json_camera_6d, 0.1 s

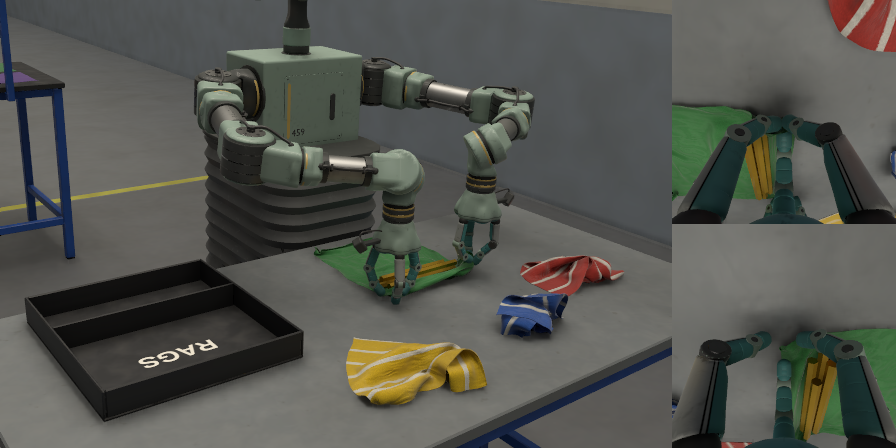R 111 131 1526, -3 94 34, -10 -34 93, 33, tips 0 -25 146, 21 12 146, -21 12 146. L 284 70 1646, -5 94 34, 91 18 -36, 1, tips 0 6 147, 5 -8 147, -9 -5 141. Base. Camera 655, 4 -94 -34
{"right": {"position": [0.111, 0.131, 1.526], "rotation": [-0.994, 0.006, -0.108, -0.104, -0.342, 0.934], "gripper": 0.033, "thumb": [0.000, -0.025, 0.146], "index": [0.021, 0.012, 0.146], "middle": [-0.021, 0.012, 0.146]}, "left": {"position": [0.284, 0.070, 1.646], "rotation": [0.402, -0.297, 0.866, 0.914, 0.178, -0.363], "gripper": 0.001, "thumb": [0.000, 0.006, 0.147], "index": [0.005, -0.008, 0.147], "middle": [-0.009, -0.005, 0.141]}, "base": [0.000, 0.000, 0.000]}

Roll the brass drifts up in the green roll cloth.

{"right": {"position": [0.111, 0.136, 1.528], "rotation": [-0.994, 0.006, -0.108, -0.104, -0.342, 0.934], "gripper": 0.031, "thumb": [0.000, -0.023, 0.146], "index": [0.019, 0.011, 0.146], "middle": [-0.020, 0.011, 0.146]}, "left": {"position": [0.285, 0.070, 1.646], "rotation": [0.402, -0.297, 0.866, 0.914, 0.178, -0.363], "gripper": 0.023, "thumb": [0.000, -0.020, 0.129], "index": [-0.025, 0.014, 0.119], "middle": [0.011, 0.006, 0.127]}, "base": [0.000, 0.000, 0.000]}
